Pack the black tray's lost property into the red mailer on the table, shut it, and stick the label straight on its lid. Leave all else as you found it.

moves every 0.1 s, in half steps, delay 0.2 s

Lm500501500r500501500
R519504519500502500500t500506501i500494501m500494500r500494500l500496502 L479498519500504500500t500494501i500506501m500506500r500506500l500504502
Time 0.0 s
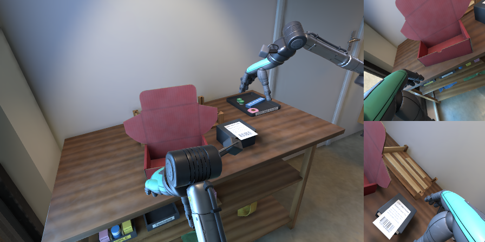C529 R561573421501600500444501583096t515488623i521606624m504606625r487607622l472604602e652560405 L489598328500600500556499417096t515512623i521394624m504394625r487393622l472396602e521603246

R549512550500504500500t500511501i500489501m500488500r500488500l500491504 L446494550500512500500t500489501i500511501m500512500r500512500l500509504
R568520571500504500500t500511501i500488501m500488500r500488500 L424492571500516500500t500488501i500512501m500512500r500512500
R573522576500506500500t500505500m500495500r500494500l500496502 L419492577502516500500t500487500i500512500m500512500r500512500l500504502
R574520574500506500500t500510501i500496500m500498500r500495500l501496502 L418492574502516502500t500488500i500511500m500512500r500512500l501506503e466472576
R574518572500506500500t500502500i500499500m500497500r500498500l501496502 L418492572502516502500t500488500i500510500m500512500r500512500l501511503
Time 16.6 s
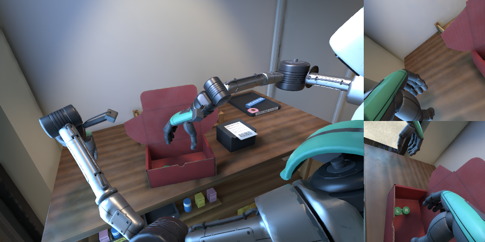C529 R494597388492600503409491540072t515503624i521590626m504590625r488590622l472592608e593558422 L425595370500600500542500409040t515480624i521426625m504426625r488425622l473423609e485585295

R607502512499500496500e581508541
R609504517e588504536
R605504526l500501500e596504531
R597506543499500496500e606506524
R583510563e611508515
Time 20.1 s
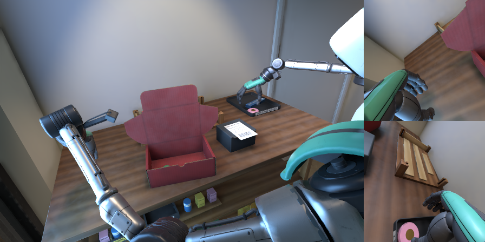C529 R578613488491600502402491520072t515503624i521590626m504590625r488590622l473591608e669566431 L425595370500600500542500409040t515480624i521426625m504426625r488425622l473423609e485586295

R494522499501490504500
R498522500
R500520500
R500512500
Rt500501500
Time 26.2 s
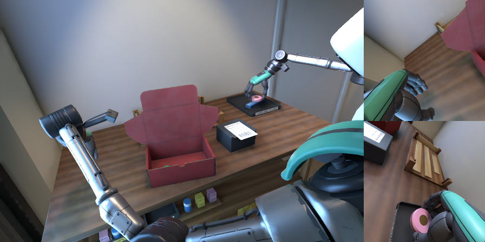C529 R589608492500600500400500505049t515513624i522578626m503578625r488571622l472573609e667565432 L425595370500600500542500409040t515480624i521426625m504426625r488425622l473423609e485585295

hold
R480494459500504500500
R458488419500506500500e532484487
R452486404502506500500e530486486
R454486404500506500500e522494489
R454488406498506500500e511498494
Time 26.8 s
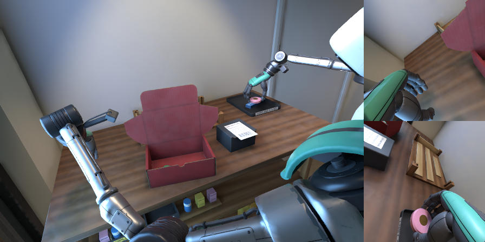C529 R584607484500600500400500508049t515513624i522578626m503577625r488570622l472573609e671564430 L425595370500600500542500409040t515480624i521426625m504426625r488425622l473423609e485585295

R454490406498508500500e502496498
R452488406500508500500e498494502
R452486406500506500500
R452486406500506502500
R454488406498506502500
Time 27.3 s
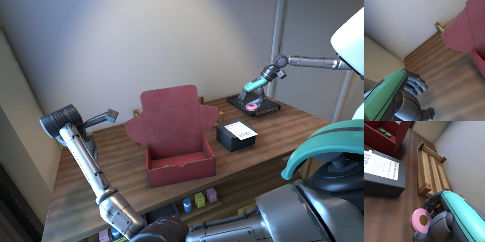C529 R571604458500600500401500514049t515513624i522578626m503577625r488570622l472573609e674562429 L425595370500600500542500409040t515480624i521426625m504426625r488425622l473423609e485585295

R454488406498506500500
R452486406498506500500
R452486406500506502500e444494520
R452488406500508502500e438490519
R454488404498508500500
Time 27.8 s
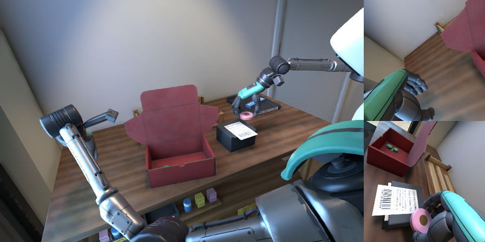C529 R558601432500600500402500520049t515513624i522578626m503577625r488570622l472573609e665562433 L425595370500600500542500409040t515480624i521426625m504426625r488425622l473423609e485585295

R454486404498506500500
R452488406500506500500
R447488409500506500500
R436490417500508500500e389484499
R424492430500508502500e386482489
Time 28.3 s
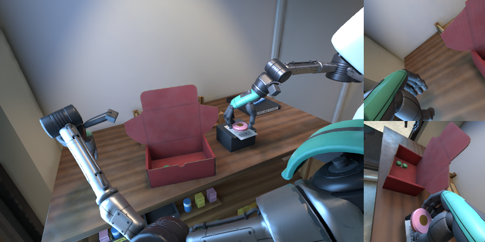C529 R544597407500600500403500526049t515513624i522578626m503577625r488570622l472573609e644561437 L425595370500600500542500409040t515480624i521426625m504426625r488425622l473423609e485585295

R411494450500508502500e386488477
R402496469500506500500e395494470
R397502482498506500500e408496466
R396504490500506502500
R400514495500506502500
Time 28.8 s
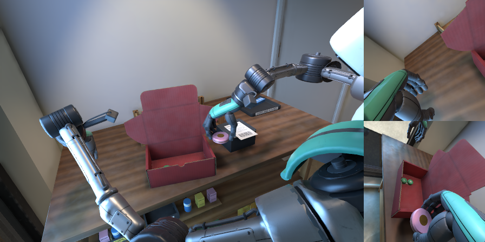C529 R525596391500600500405500532049t515513624i522578626m503577625r488570622l472573609e613557433 L425595370500600500542500409040t515480624i521426625m504426625r488425622l473423609e485585295

R410532496500506502500
R441562503
R472588508e485538490
R492596511e500540498
R498588510e506540501
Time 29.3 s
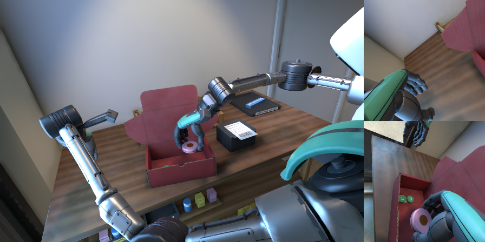C529 R498603388501600500407501538049t515513624i522578626m503577625r488570622l472573609e594560423 L424595370500600500542500409040t515480624i521426625m504426625r488425622l473423609e485585295

R501564504
R502538500
R502514502
R502504500500502500500
hold
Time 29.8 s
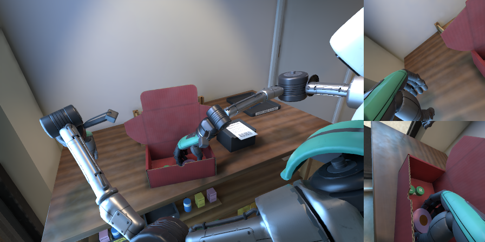C529 R497623390500600500407500537049t515513624i522578626m503577625r488570622l472573609e595569422 L425595370500600500542500409040t515480624i521426625m504426625r488425622l473423609e485585295

hold
Rt501511499i499493499m501495499
Rt500504500i500498500m500498500
Rt500499500i500501500m500501500r500501500l500501500
Rt500499500i500501500m500501500r500502500l500502500
Rt500499500i500502500m500502500r500503500l500503500
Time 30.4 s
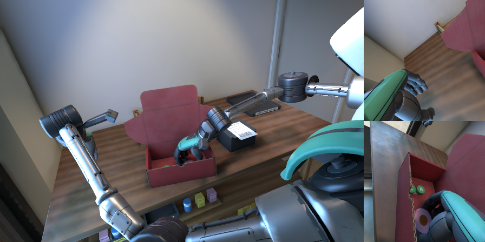C529 R497624390500600500408500538050t515512624i521578626m504578625r488570622l472573609e594569422 L425595370500600500542500409040t515480624i521426625m504426625r488425622l473423609e485585295

Rt500498500i500502500m500503500r500503500l500503500
Rt500495500i500506500m500506500r500507500l500507500
Rt500494500i500508500m500508500r500513500l500514499
Rt500497500r500513500
hold
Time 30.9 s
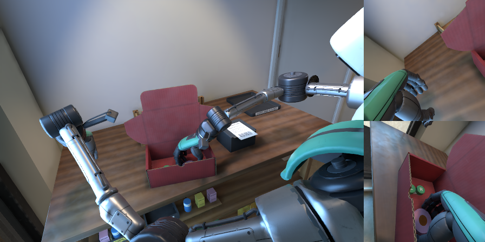C529 R497624390500600500408500538061t515507624i522584626m504583625r488577622l472580610e595569422 L425595370500600500542500409040t515480624i521426625m504426625r488425622l473423609e485585295

hold
hold
R501452496t500507500i499496500m500495500r500496500l500493501
R503406492
R511388492t500506500i500496500m500495500r500496500e501444504
R523396493500502500500t500503500i500496500m500496500r500495500e507446507
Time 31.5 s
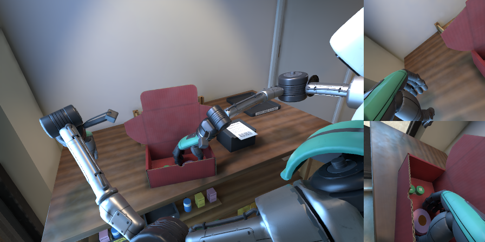C529 R497620390500600500408500538064t515507624i521587626m504587625r488587622l472588609e594568422 L425595370500600500542500409040t515480624i521426625m504426625r488425622l473423609e485585295

R555424498500504500500i500496500e531462523
R589460503500508498500t500504500i500499500
R606482510500510498500t500501500i500498500
R612490511500510500500i500499500
R610496521500510498500e586498535
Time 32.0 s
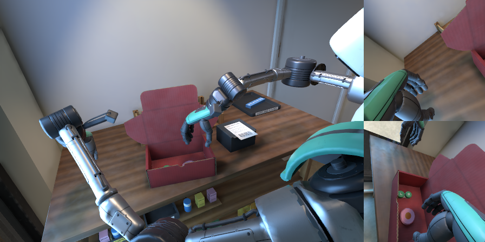C529 R508597389500600500409499542051t515514624i521581626m504581626r488580622l472583610e601557428 L425595370500600500542500409040t515480624i521426625m504426625r488425622l473423609e485586295

R604498534498512498500t500499500e594496531
R593500557498512498500
R577502577500510498500
R563504591500510498500
R554504597500512498500
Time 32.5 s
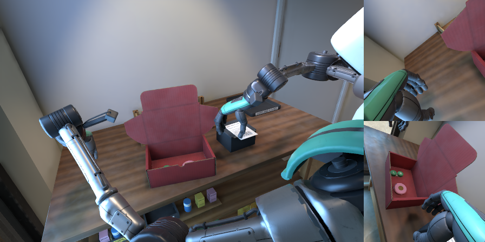C529 R537596397499600500414499551051t515514624i521580626m504580626r488580622l472583610e626557436 L425595370500600500542500409040t515480624i521426625m504426625r488425622l473423609e485585295

R547504600500512498500e590500495
R547504602500510500500
R547502602500510500500
R547502600500510500500
R547504602500510500500
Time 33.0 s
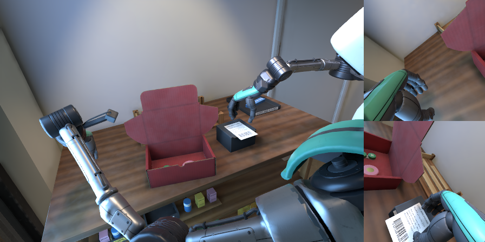C529 R552597423500600500419500559051t515514624i521580626m504580626r488580622l472583610e652559436 L425595370500600500542500409040t515480624i521426625m504426625r488425622l473423609e485585295

R547502600500510500500
R547502600500510498500
R547502600502510498500
R547504600502512500500
R545508600500512500500
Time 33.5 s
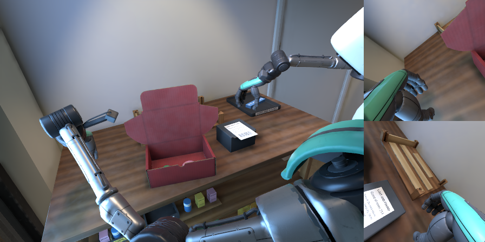C529 R565598451500600499425500566051t515514624i521580626m504580626r488580622l472583610e668560432 L425595370500600500542500409040t515480624i521426625m504426625r488425622l473423609e485585295

R545512600500510500500e513496494
R546516598502510500500
R548518598502510500500
R548522596500510500500
R546524596500510500500
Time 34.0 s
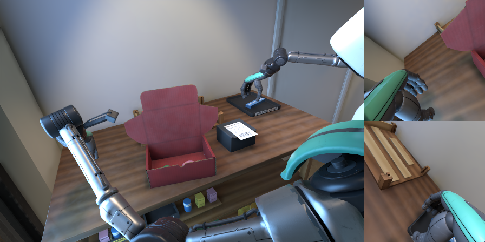C529 R578601478500600500432500573051t515514624i521580626m504580626r488580622l472583610e673561429 L425595370500600500542500409040t515480624i521426625m504426625r488425622l473423609e485586295

R544526598502510500500
R544526598502512500500
R541524589502510500500
R526514555502506500500
R509504518
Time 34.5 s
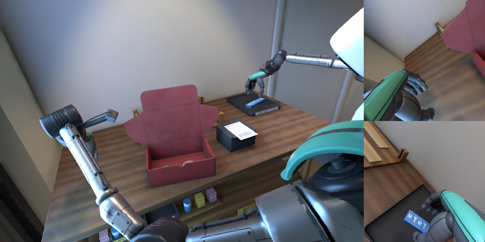C529 R590607505500600499440501580051t515514624i521580626m504580626r488580622l472583610e669563431 L425595370500600500542500409040t515480624i521426625m504426625r488425622l473423609e485585295

hold
hold
hold
R498500500
R500514500r500501500
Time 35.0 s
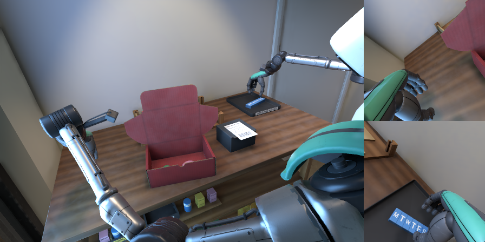C529 R594609512500600500442500581051t515514624i521580626m504580626r488580622l472583610e667564432 L425595370500600500542500409040t515480624i521426625m504426625r488425622l473423609e485585295

R502536500500498500500e502502498
R504550499
R502546500
R500540500
R500534500
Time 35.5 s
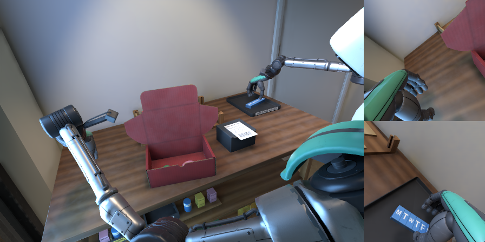C529 R594616512500600500441500581051t515514624i521580626m504580626r488581622l472583610e667564432 L425595370500600500542500409040t515480624i521426625m504426625r488425622l473423609e485585295

R502524500
R502512498
hold
R500498500
hold
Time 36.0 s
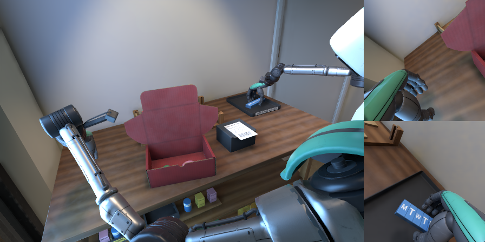C529 R594624512500600500441500581051t515514624i521580626m504580626r488581622l472583610e667567432 L425595370500600500542500409040t515480624i521426625m504426625r488425622l473423609e485585295

Rt500505500i500494500m500494500r500494500l500496500
Rt500511500i500488500m500488500r500488500l500490500
Rt500512500i500487500m500487500r500488500l500489500
Rt500510500i500494500m500494500r500494499l501490500
Rt500499500m500499500r500494500l501495500
Rt500505499i500496499m501499499r500497500l500495500
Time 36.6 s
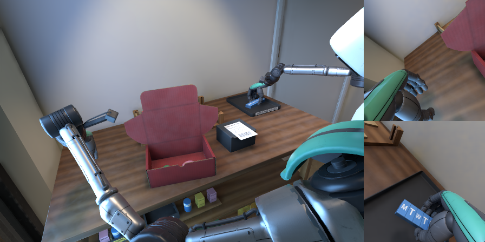C529 R594624512500600500441500581032t515522625i521570626m504570626r488570622l472574610e667567432 L425595370500600500542500409040t515480624i521426625m504426625r488425622l473423609e485585295

Rt501511497i500493498m501497498r500499500
Rt501515496i500493498m500497498r500498499
R500490500m500497499
R500470498t500515497i500491498m500495499l500498500
R500444498
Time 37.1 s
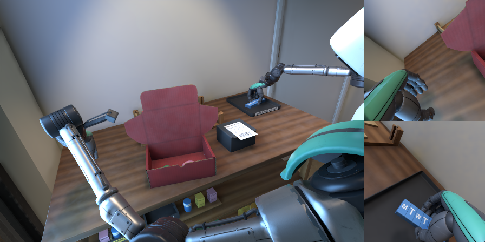C529 R594624512500600500441500581030t515523624i521568626m504569625r487568622l472566610e667567432 L425595370500600500542500409040t515480624i521426625m504426625r488425622l473423609e485585295

R502420498
R500426500
R500464500
R500492500
hold
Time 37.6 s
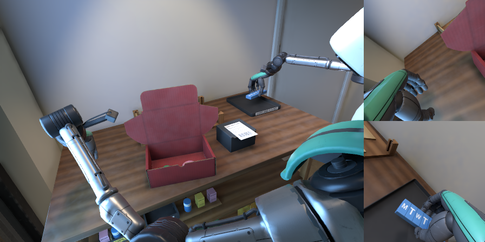C529 R595609512500600500441500581030t516523624i521568626m504568625r487568622l472564610e667563432 L425595370500600500542500409040t515480624i521426625m504426625r488425622l473423609e485585295

hold
hold
hold
B498505497
B494513492
B489522487
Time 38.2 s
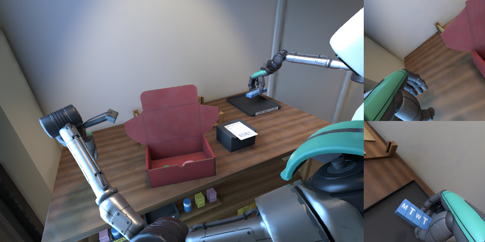C529 R595608512500600500441500581030t516523624i521568626m504568625r487568622l472564610e667563432 L425595370500600500542500409040t515480624i521426625m504426625r488425622l473423609e485585295

B485530482
B482537478
B480542475
B478545473
B478547471
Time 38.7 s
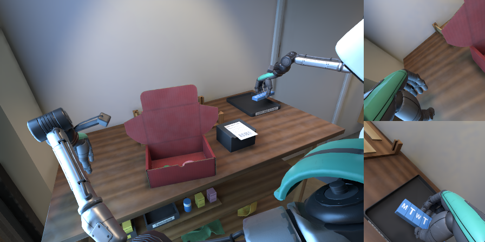C529 R600608497500600500446500584030t516523624i521568626m504568625r487568622l472564610e667563415 L421595366500600500536500407040t515480624i521426625m504426625r488425622l473423609e478585289

B478547471
B479545473
B480541475
B483536478
B486529483
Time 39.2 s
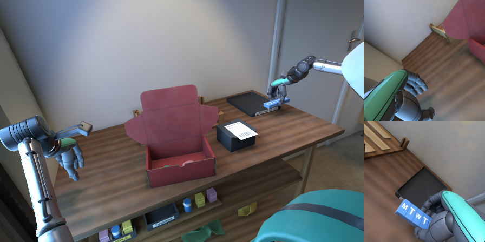C529 R607608472500600500456500590030t516523624i521568626m504568625r487568622l472564610e665563383 L415595360500600500526500403040t515480624i521426625m504426625r488425622l473423609e463585277

B490521488
B494512493
Rt499515496i499491498m500496499
B499500499
B499500499
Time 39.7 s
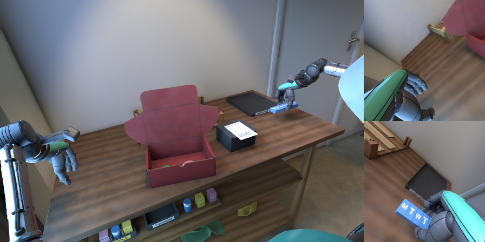C529 R609608459500600500460500592030t516523624i521568626m504568625r487568622l472564610e662563365 L412595358500600501521501402040t515480624i521426625m504426625r488425622l473423609e454585272

B499502499
B499504498
B498505497
B497505497
B497505497
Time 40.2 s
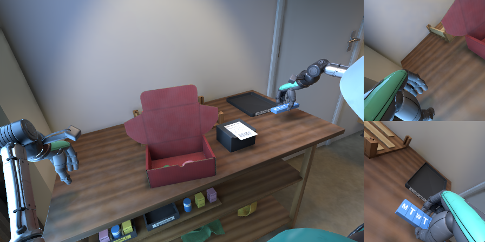C529 R609608459500600500461500592030t515523624i521568626m504568625r487568622l472564610e662563364 L412595358500600500521500402040t515480624i521426625m504426625r488425622l473423609e454585272

B497506497
B497506496
B497507495
B496508495
B496509495
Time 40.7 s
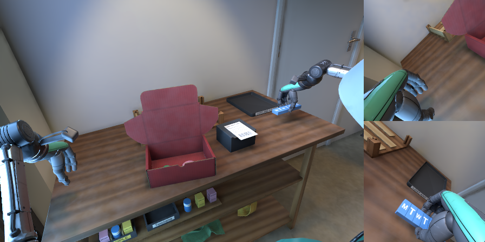C529 R610608455500600500462500592030t515523624i521568626m504568625r487568622l472564610e662563360 L411595358500600500519500402040t515480624i521426625m504426625r488425622l473423609e452585270

B496508495
B495509495
B495509495
B495509494
B495509494
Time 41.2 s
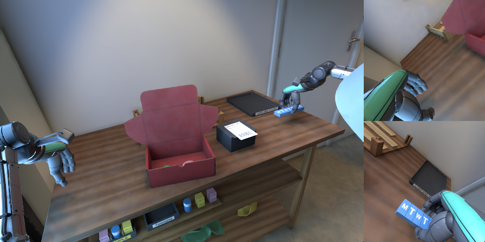C529 R610608450500600500464500593030t515523624i521568626m504568625r487568622l472564610e660563355 L410595357500600500518500402040t515480624i521426625m504426625r488425622l473423609e449585269

R500500500 B495510494
B496510494
B496510494
B495509495
B495509495
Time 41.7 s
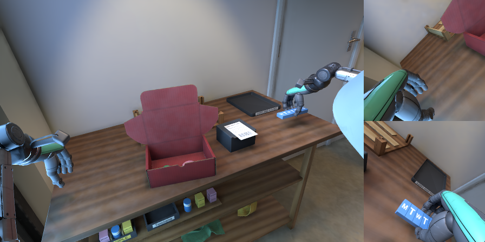C529 R611608445500600500466500594030t515523624i521568626m504568625r487568622l472564610e659563348 L408595356500600500515500401040t515480624i521426625m504426625r488425622l473423609e446585267

B496509495
B496508494
B496507495
B496507496
B497507496
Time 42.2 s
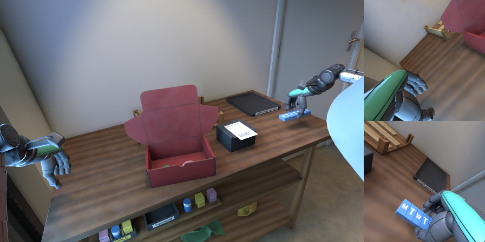C529 R612608440500600500468500595030t515523624i521568626m504568625r487568622l472564610e657563342 L407595355500600500513500401040t515480624i521426625m504426625r488425622l473423609e442585265

B497507496
B497506497
B497505497
B498504497
B499503498
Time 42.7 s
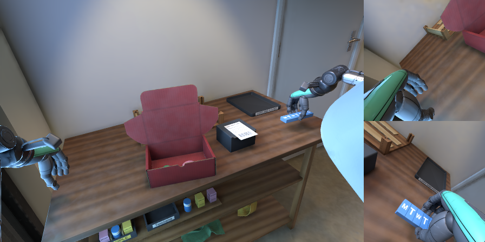C529 R611608436500600500469500595030t515523624i521568626m504568625r487568622l472564610e656563338 L406595354500600500512500401040t515480624i521426625m504426625r488425622l473423609e440585264

B499502499
hold
hold
hold
hold
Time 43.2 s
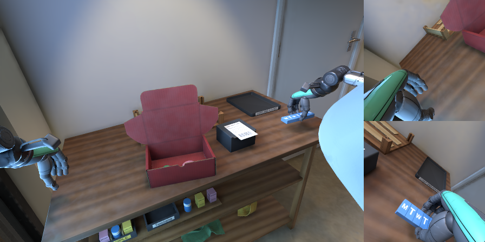C529 R612608435500600500470500595030t515523624i521568626m504568625r487568622l472564610e656563336 L406595354500600500511500401040t515480624i521426625m504426625r488425622l473423609e439585264

hold
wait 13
Rt498515497r501498499
hold
hold
R472494484500498500500
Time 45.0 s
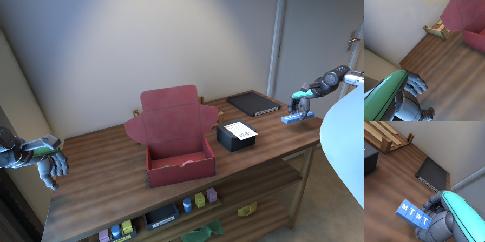C529 R612608435500600500470500595030t515523624i521568626m504568625r487568622l472564610e656563336 L406595354500600500511500401040t515480624i521426625m504426625r488425622l473423609e439585264

R431488463500496500500t501515496r500498500
R409486450500496500500
R403484447500496500500
R405486447500496500500
R405486449500496500500e481494515
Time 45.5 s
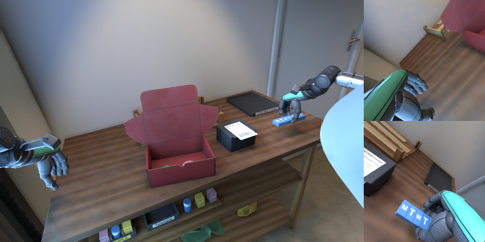C529 R597606427500600500467500594030t514523624i521568626m504568625r488569622l472564610e656563336 L406595354500600500511500401040t515480624i521426625m504426625r488425622l473423609e439585264

R407486449500496500500e475492520
R405484449498494500500e470494522
R405486447498494502500
R405484449500496502500
R404486451500496500500t502515497r500497499
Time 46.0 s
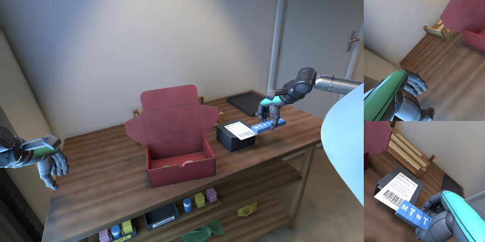C529 R571602413500600500463500593030t514523624i521568626m504568625r488569622l472564610e650562340 L406595354500600500511500401040t515480624i521426625m504426625r488425622l473423609e439585263

R402486453500494500500
R399490458e437492531
R399490462500496500500e429488530
R398492468500494500500e423492527
R395494472500494500500e414496523
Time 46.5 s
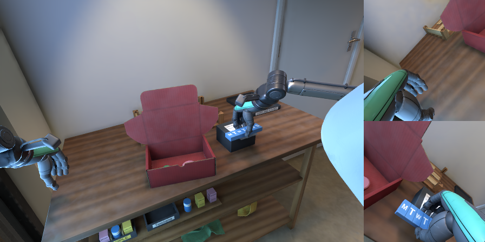C529 R544599401500600500460500591030t515523624i521568626m504568625r488568622l472564610e636562348 L406595354500600500511500401040t515480624i521426625m504426625r488425622l473423609e439585263

R394494476500496500500e408496518
R394494476500496502500e407494512
R394496476500496502500e406494504
R394494476500496500500e403494497
R396494476502494500500e402492491
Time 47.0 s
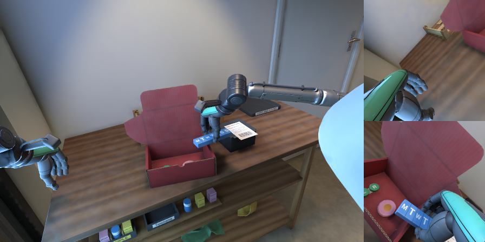C529 R515598394500600499455501589030t515523624i521568626m504568625r488568622l472564610e612560354 L406595354500600500511500401040t515480624i521426625m504426625r488425622l473423609e439586264

R396500476502494500500e403496483
R413526485e420508480
R438564493500498502500e444526483
R467586501
R489592506
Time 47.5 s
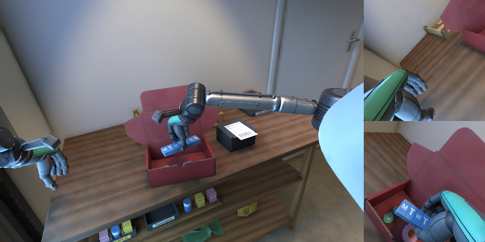C529 R488601389501600500452501588030t515523624i521568626m504568625r488568622l472564610e586559351 L406595354500600500511500401040t515480624i521426625m504426625r488425622l473423609e439585264

R499574504
R502546502
R502520500
hold
hold
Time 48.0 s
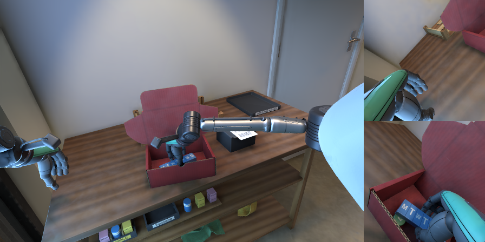C529 R485620389500600500451500587030t515523624i521568626m504568625r488568622l472564610e581568349 L406595354500600500511500401040t515480624i521426625m504426625r488425622l473423609e439586264

R502500500
hold
R502500500
hold
R502502500
hold
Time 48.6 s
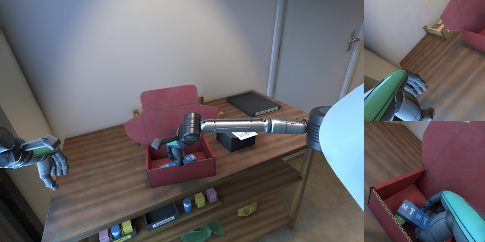C529 R486620389500600500451500587030t515523624i521568626m504568625r488568622l472564610e582569349 L406595354500600500511500401040t515480624i521426625m504426625r488425622l473423609e439586264

hold
Rt500510498i500494499m500498500r500499500
Rt500502500i500499500m500499500r500499500
Rt500499500i500501500m500501500r500501500l500501500
Rt500499500i500501500m500501500r500502500l500502500
Rt500498500i500502500m500502500r500503500l500503500
Rt500498500i500503500m500503500r500503500l500503500
R500498500t500494500i500508500m500507500r500508500l500509500
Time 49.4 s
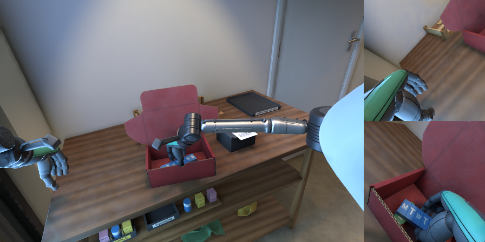C529 R486620389500600500451500587033t515521624i521569626m504569626r488569622l472566610e582569349 L406595354500600500511500401040t515480624i521426625m504426625r488425622l473423609e439586264

Ri500508500m500508500r500508500l500513500
Rt500497500l501512499
R500498500
Rl500502500
hold
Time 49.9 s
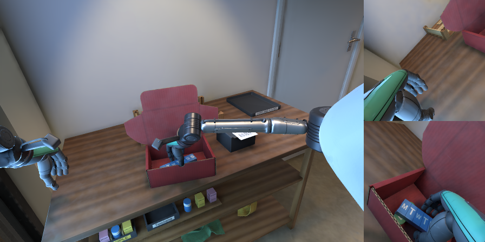C529 R486620390500600500451500587048t515515624i521578626m504578626r488578622l472580609e582569349 L406595354500600500511500401040t515480624i521426625m504426625r488425622l473423609e439586264

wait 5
R500498498
hold
hold
hold
Re498514498
Re497540491
Re494558485
Re491560480
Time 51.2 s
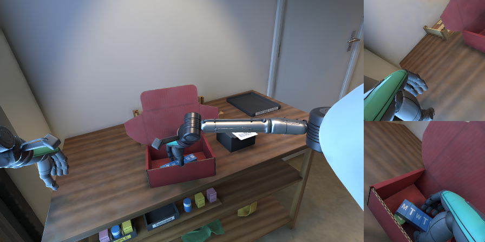C529 R486620389500600500451500587048t515515624i521579626m504579626r488579622l472581610e582570349 L406595354500600500511500401040t515480624i521426625m504426625r488425622l473423609e439586264

Re487558478
R500500500e484556473
Re481554469
R500500500e477550466
Re474546462
